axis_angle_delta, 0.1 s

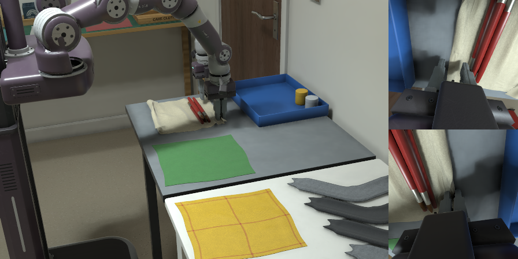R 545 -51 14, 0 4 -100, 100 0 0, 9. L 544 92 33, 1 -4 -100, -100 0 -1, 34. Base. Camera 70 -1647 766, 21 88 -43, 97 -25 -5

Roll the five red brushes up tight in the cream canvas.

right position: 0.0 0.0 -0.1; rotation: -0.67 0.74 0.00 0.2; gripper: 0.7
left position: 0.0 0.0 -0.2; gripper: 3.1
base: 0.0 0.0 0.0
